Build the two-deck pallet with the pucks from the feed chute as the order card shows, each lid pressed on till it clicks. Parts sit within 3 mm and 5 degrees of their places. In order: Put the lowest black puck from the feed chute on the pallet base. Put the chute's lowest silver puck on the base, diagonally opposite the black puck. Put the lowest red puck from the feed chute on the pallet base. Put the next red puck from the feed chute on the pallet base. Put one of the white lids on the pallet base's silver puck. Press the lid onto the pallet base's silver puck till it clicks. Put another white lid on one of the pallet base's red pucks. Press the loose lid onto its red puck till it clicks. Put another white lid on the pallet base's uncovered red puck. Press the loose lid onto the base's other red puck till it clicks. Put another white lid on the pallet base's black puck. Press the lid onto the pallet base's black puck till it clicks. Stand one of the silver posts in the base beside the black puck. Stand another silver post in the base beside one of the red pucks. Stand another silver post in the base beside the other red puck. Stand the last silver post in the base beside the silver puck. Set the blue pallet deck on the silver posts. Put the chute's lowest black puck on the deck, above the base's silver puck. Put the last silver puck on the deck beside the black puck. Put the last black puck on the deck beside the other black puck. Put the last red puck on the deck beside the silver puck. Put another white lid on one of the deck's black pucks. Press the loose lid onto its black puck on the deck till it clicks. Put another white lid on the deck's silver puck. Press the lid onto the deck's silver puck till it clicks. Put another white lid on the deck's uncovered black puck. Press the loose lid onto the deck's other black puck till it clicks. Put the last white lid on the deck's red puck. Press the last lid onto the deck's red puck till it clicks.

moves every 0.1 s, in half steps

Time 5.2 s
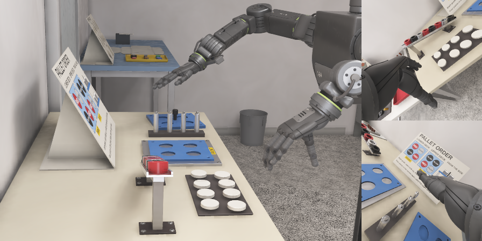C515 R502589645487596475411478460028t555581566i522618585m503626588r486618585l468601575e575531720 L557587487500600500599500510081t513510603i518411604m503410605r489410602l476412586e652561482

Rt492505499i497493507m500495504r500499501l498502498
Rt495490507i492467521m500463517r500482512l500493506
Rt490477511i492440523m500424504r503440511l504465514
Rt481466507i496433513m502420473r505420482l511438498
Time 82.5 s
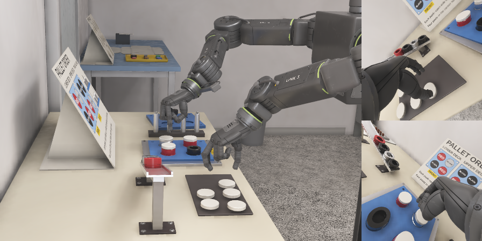C515 R495601591488596475411479460000t517537567i514541605m505537562r492534556l481532550e542541681 L528607532500600500599500511049t513492605i520430605m506430605r492466555l483467550e595534479

R495522446 Le525520489
R499510473 L507502495
hold
R500500500499502502500
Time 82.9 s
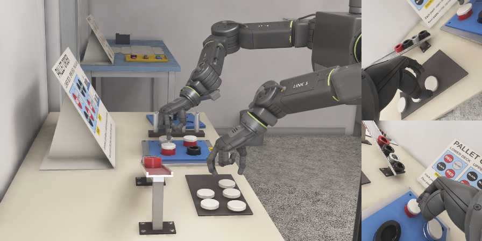C515 R495604583488596475411478460000t517537567i514541605m505537562r492534556l481532550e540544674 L530608530500600500599500511049t513492605i520430605m506430605r492466555l483467550e599537478

hold
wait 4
R503498503
hold
hold
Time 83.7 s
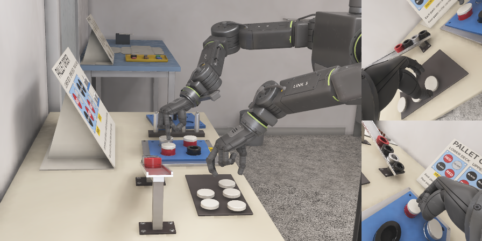C515 R495604583487596475411478461000t517537567i514541605m505537562r492534556l481532550e540545674 L530608530500600500599500511049t513492605i520430605m506430605r492466555l483467550e599537478

hold
hold
hold
R501498506 L501498506
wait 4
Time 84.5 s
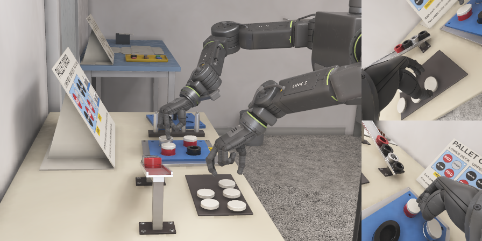C515 R494604584487596475411478461000t517537567i514541605m505537562r492534556l481532550e540545674 L530608530500600500599500511049t513492605i520430605m506430605r492466555l483467550e598537478

R500506503 L503510503
R500514503 L503522503500500503500
R502524504 L503534503
R503530503 L502536501
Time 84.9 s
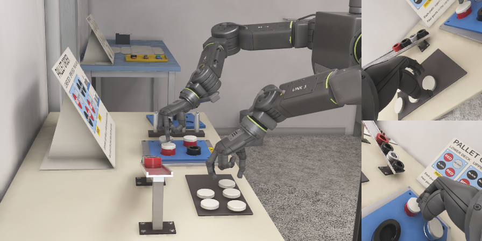C515 R494606584487596475411478461000t517537567i514541605m505537562r492534556l481532550e540546674 L530611531499600500599501511049t513492605i520430605m506430605r492466555l483467550e597538478

R503532503 L502528501
R502528501 Lt500498500i500503500m500503500
R503530503 L502506501t500496500i500505500m500505500
R502530501 L499504502t500496500
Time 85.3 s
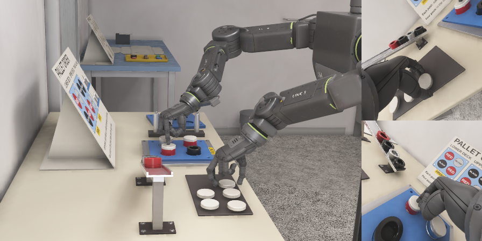C515 R494608584486596474411476461000t517537567i514540605m505537562r492534556l481532550e541548674 L531615531499600500599501511045t513490605i520432605m505432605r492466555l483467550e596540478

R502530501503500497500 Lt500495500i500505500m500505500
R500528500 Lt500496500i500505500m500505500
R502518501 Lt500496500i500505500m500505500
R502508501e498494496 Lt500501500i500506500m500501500
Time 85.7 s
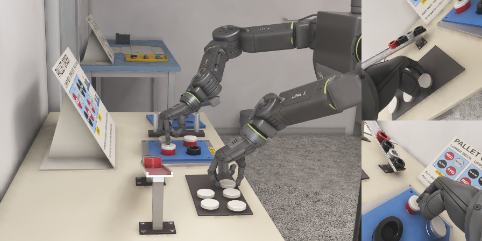C515 R494608584486596474411477461000t517537567i514540605m505537562r492534556l481532550e540548674 L530615531499600500599501511036t513487605i520438606m505438605r492466555l483467550e596540479

R502502501e498490499 Lt500497500i500501500m500501500
R502492504e499486502 Lt500491498i499503499m500503499r500500499l500500499
R504474511e499480507 L503486503t501484497i499504498m500506498r500500497l500500498
R505456522e504468524 L502472507i499506499
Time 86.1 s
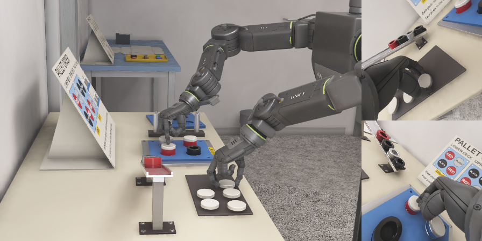C515 R494607585487596475411478461000t517537567i514540605m505537562r492534556l481532550e540546674 L530615531499600500599501511034t513485604i520439605m506438605r492466554l482467549e596540478

R511442553e513460553 L497446526t501486498i499507499m500508498l500500498
R512436586e526452581 L487432549r500500498l500500498
R515438614e539452603 L475436583r500500498
R514440626e554450610 L466454610r500500498l501500498
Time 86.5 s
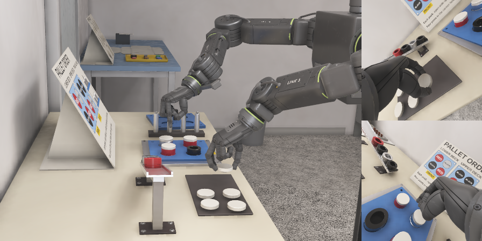C515 R496597596487596475411477461000t517537567i514540605m505537562r492534556l481532550e544539686 L528606537499600500599501511034t513485605i520439605m506439605r492467552l482467547e592536480

R516448633e567458613 L459474627
R515458638e577466608 L457488633m499507498r500500498l500499498e376492592
R518472640e585476604 L458496634e385496604
R520484639e590484595 L460498633e396500609
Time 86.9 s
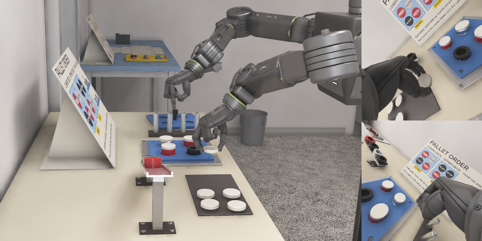C515 R498589619487596475411477461000t517537567i514540605m505537562r492534556l481532550e557533706 L520602559500600500599500511034t513485605i520439605m505439605r492467549l482466545e571534495

R519494633e590492583 L462504627r499499498l500499499e408496613
R517498623e586496569 L464510618e422492612
R513500600 L470516595e442494598
R511500571 L478518570
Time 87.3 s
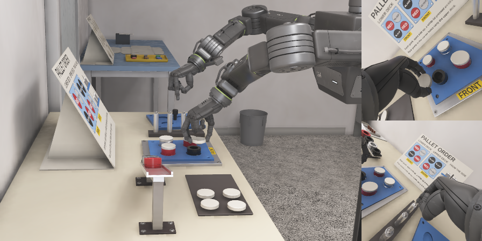C515 R501589641487596475411478461000t517537567i514540605m505537562r492534556l481532550e572532719 L514604580500600500599500511034t513485605i520439605m505439605r491466548l482465544e557533514

R506498539 L488514539
R504498517
Lr500499499l500500499
L501500498
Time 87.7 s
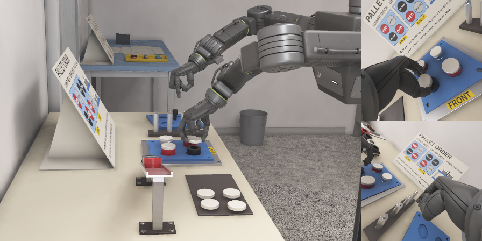C515 R501589646487596475411478461000t517537567i514540605m505537562r492534556l481532550e576532721 L512606585499600500599501511034t513485605i520439605m505439605r491466548l482465543e555534519

hold
hold
hold
hold
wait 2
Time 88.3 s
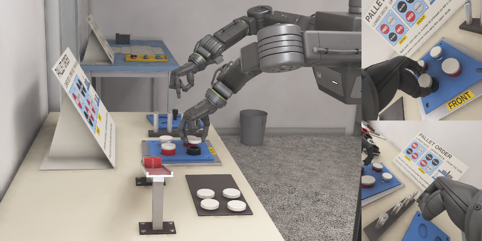C515 R501589647487596475411478461000t517537567i514540605m505537562r492534556l481532550e576532721 L512606586499600500599501511034t513485605i520439605m505439605r492465547l482465543e554534519

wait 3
R502498494 L504498495
L502500494
hold
hold
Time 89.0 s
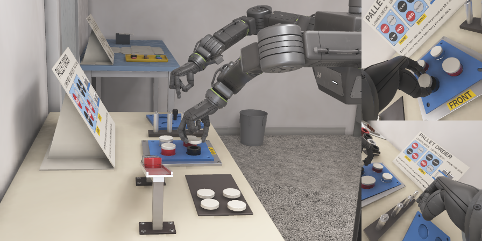C515 R501589646487596475411478461000t517537567i514540605m505537562r492534556l481532550e576532721 L512606585499600500599501511034t513485605i520439605m505439605r492465547l482465543e555534519

hold
L502502501
L499506502
L500514500
L500520500
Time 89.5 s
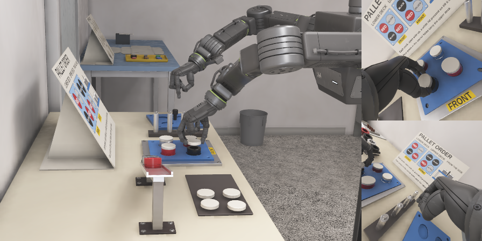C515 R501589646487596475411478461000t517537567i514540605m505537562r492534556l481532550e576532721 L512608585499600500599501511034t513485605i520439605m505439605r492465547l482465543e554535519

L503520500
L503516500t500489498i500505499m500505499r500499500
Lt500496500i500502500m500502500
R504498498 Lt500501500i500499500m500499500r500501500
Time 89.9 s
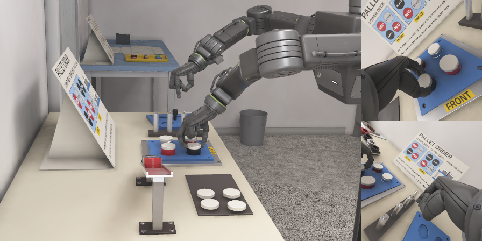C515 R501589646487596475411478461000t517537567i514540605m505537562r492534556l481532550e576532721 L512610586499600500599501511035t512486605i520439606m505438605r492464547l482465543e554537520

Lt500501500i500498500m500499500r500501500
Lt500502500i500498500m500498500
Lt500502500i500497500m500498500
L501496498t500505500i500494500m500494500r500500501l500500501
L503486497i500493500m500494500r500500503l501502502
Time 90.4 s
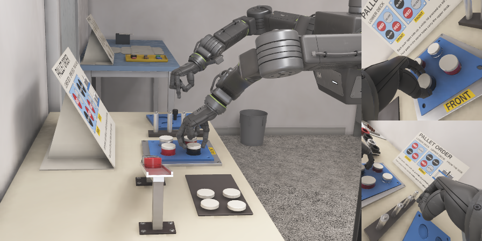C515 R502589646487596475411478461000t517537567i514540605m505537562r492534556l481532550e576532721 L512610586499600500599501511041t512489605i520435606m505435605r492465547l482465543e554537520

L504470493t500503500i500495500r500499504l500501504
L502444473r500501505l500501503
R504498495 L501420449l500499504e528446451
R504498483 L501408420r500500502l501501503e546440426
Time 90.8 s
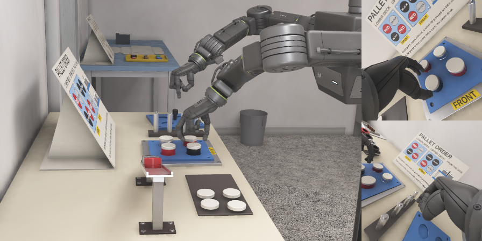C515 R502589646487596475411478461000t517537567i514540605m505537562r492534556l481532550e576532721 L512602582499600500599501511049t512492605i520430606m505430605r492466552l482466547e556532516

R508498462 L501406402r500500502l501501503e560440415
R515500429 L501408389e571450411
R521504400 L501412383500500497500r500500502l500500501e579456415
R524512377 L501424376
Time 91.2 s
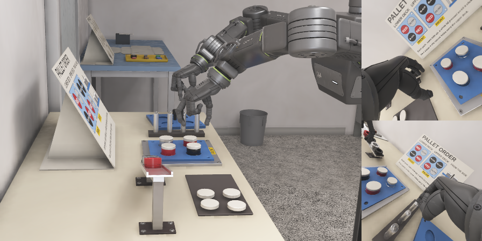C515 R503589636488596475411478461000t517537567i514540605m505537562r492534556l481532550e570532717 L511587565499600500599501511049t512492605i520430605m505430605r492466554l482467550e568523501

R528522367 L501440371r500500501
R527534364e410528412 L500462362
R527540364e410532402 L500482359
R527544364e419540394 L500494359
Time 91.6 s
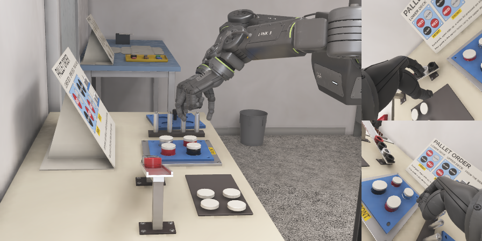C515 R507595613488596476411479461000t517537567i514540605m505537562r492534556l481532550e555536703 L511579542500600500599500510049t512492605i520430605m505430605r492466555l482467550e584522487

R526544368e429544389 L500498362500500500500
R525544380e442544392 L501500376
R523540397e457544405 L502500395
R517530426e472530430 L500498425
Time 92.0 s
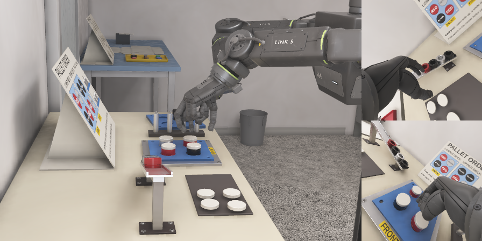C515 R511602592488596475411478461000t517537567i514540605m505537562r492534556l481532550e544544685 L511579520500600501599500510049t512492605i520430605m505430605r492466555l482467550e597526479

R512518455 L501498452
R505508481 L502498478
hold
hold
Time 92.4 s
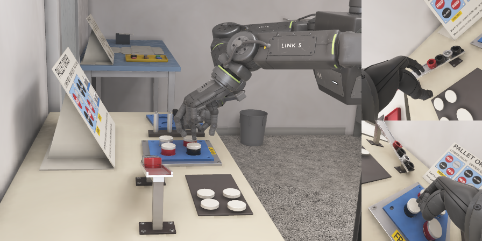C515 R512605586487596475411478461000t517537567i514540605m505537562r492534556l481532550e542546679 L511579513500600501599500510049t512492605i520430605m505430605r492466555l482467550e600527478

hold
hold
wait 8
R502498504 L501498506
R501498506
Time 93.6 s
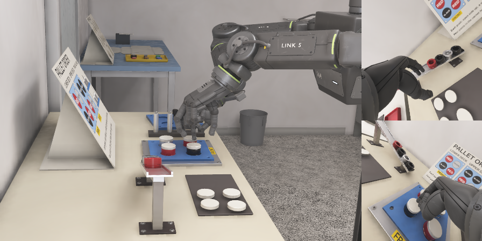C515 R512605586487596475411478461000t517537567i514540605m505537562r492534556l481532550e542546679 L511579513500600500599500510049t512492605i520430605m505430605r492466555l482467550e600527478

hold
hold
hold
R502506501
R502514501
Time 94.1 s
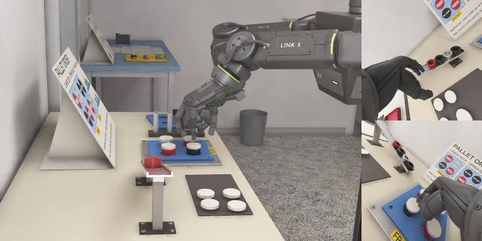C515 R512605586487596475411478461000t517537567i514540605m505537562r492534556l481532550e542546679 L510579514500600500599500510049t512492605i520430605m505430605r492466555l482467550e599527478

R502524501
R502530501
R504530501
R504528501
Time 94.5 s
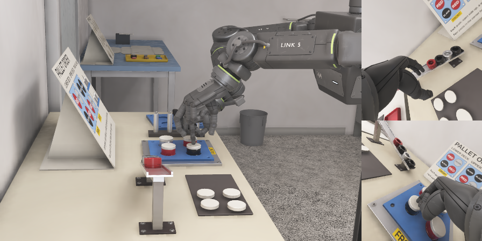C515 R512608586487596475411478461000t517537567i514540605m505537562r492534556l481532550e542549679 L510579514500600500599500510049t512492605i520430605m505430605r492466555l482467550e599527478

R504530501500500500500
R502530501
hold
R500528500i500498499
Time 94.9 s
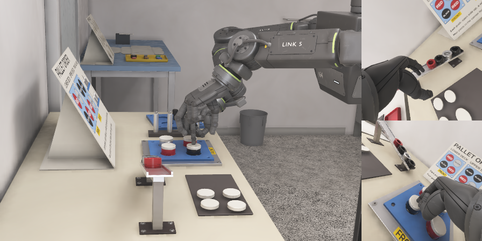C515 R512608586485595474411476461000t517537567i514541605m505537562r492534556l481532550e542550679 L511579514500600500599500510049t512492605i520430605m505430605r492466555l482467550e599527478

R500518500
R502508501
R502496501i500498499e497486497
R503480505503500497500
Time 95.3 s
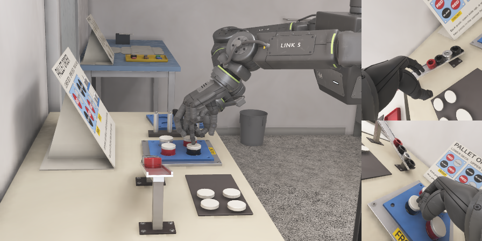C515 R512608586486596475411477461000t517537567i514540604m505537562r492534556l481532550e542549679 L510579514500600500599500510049t512492605i520430605m505430605r492466555l482467550e599527478

R502450520508496496500
R501422540514494493500i500498500
R497416566525490489500i500499500
R495428584530488486500e520400545
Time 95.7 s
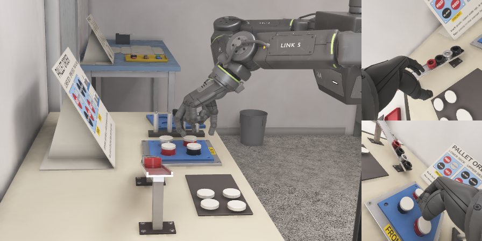C515 R512598591490598481412483457000t517537567i515539604m505537562r492534556l481532550e543539683 L510579513500600500599500510049t512492605i520430605m505430605r492466555l482467550e599527478

R494454586531486484500i500502501
R495476574527488486500
R496490551520492491500
R498496530512496495500
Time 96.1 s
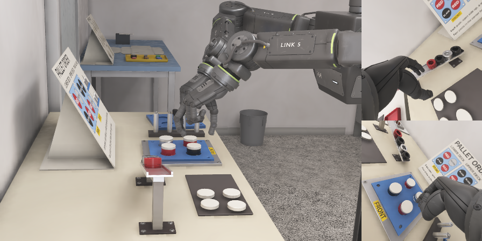C515 R511593605499600497414497449000t517537567i515540605m505537562r492534556l481532550e546528690 L510579514500600500599500510049t512492605i520430605m505430605r492466555l482467550e599527478

R500498516507498498500
hold
hold
hold
hold
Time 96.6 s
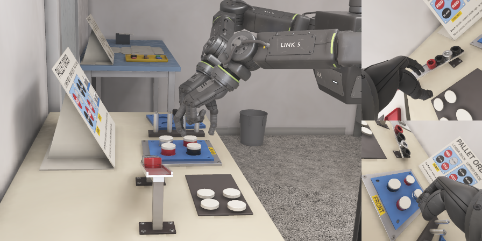C515 R511593607500600500415500448000t517537567i515540605m505537562r492534556l481532550e547527690 L510579514500600500599500510049t512492605i520430605m505430605r492466555l482467550e599527478

Rt500501502i499502501
Rt499499515i498514503
Rt497484532i497532503
Rt496464535i498543500
Rt496455522i500537497l501500500
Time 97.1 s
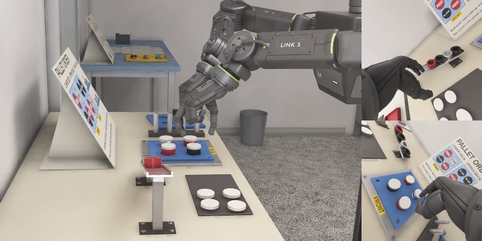C515 R511593607500600500415500448014t515525597i512567608m505537562r492534556l481532550e547527690 L510579514500600500599500510049t512492605i520430605m505430605r492466555l482467550e599527478

hold
Rt499482497
Rt500493498
Rt500497499
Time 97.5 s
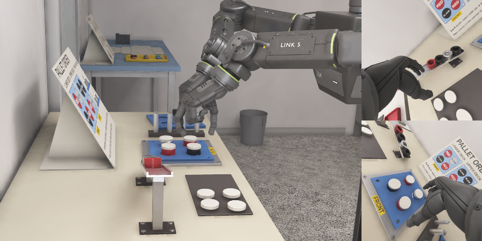C515 R511593607500600500415500448059t513491603i513589604m505537562r492534556l482532550e547527690 L510579514500600500599500510049t512492605i520430605m505430605r492466555l482467550e599527478

hold
hold
R504492517t500509502i500490502
R509488536t500514502i500485502
R514488571t500516501i500483501
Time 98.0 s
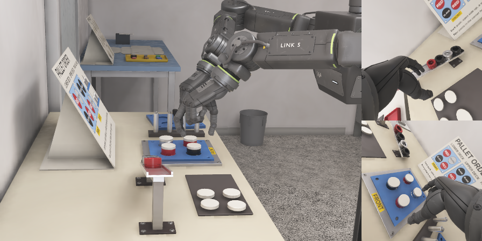C515 R511592610499600500415499448045t513499605i513578605m505537562r492534556l482532550e548526692 L510579513500600501599500510049t512492605i520430605m505430605r492466555l482467550e599527478

R518492601t500511500i500488500e559498586
R520496623t500509500i500489500e577502598
R522502627t500510500i500488500e587508599
R520510613t500511500i500490500e580514579
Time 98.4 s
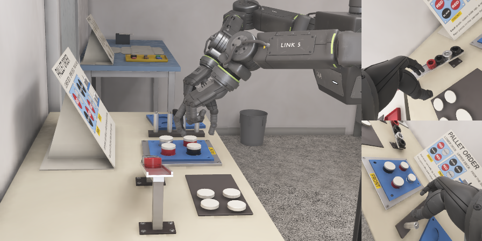C515 R514591630499600500414499448025t513512605i513563605m505537562r492534556l482532550e560527708 L510579514500600500599500510049t512492605i520430605m505430605r492466555l482467550e599527478

R517516589t500509500i500495500
R511514559t500500499i500497499
R506510534t500505499i500491499m500500499r500500498l500501499
Rt500503500i500499500m500500501r500501500l500501500
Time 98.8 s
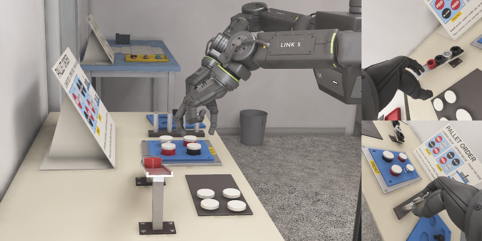C515 R516594640499600500415499448016t513518604i513556605m505537561r492534555l482533550e570529717 L510579514500600500599500510049t512492605i520430605m505430605r492466555l482467550e599527478

Rt500505500i500498500m501500500
Rt500501500i500503500m500500501r500500501l500500501
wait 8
R503498500
hold
hold
R503510500
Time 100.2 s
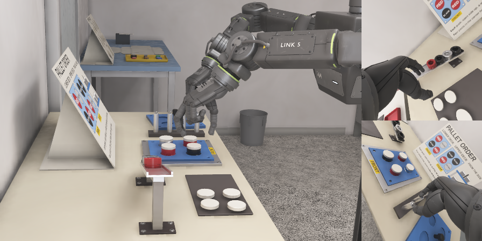C515 R516594640500600500415500448015t513520604i513558605m505537562r492534556l482533550e570529717 L510579514500600500599500510049t512492605i520430605m505430605r492466555l482467550e599527478

R503524503
R503542503
R503550503
R502546501
